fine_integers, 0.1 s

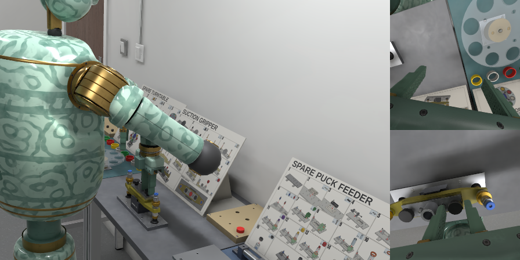R 317 -78 106, 0 0 -100, -14 -99 0, 33. L 436 242 147, 0 0 -100, 63 78 0, 100. Base. Camera -520 -1181 741, 65 70 -30, 75 -66 7
31735,-7752,10551,-31330,2223,15,3349,43600,24196,14681,10415,29612,36,10018,0,0,0

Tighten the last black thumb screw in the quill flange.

31761,-7778,10565,-30859,-5849,11,3349,43611,24198,14663,10418,29613,34,10019,-2,1,0
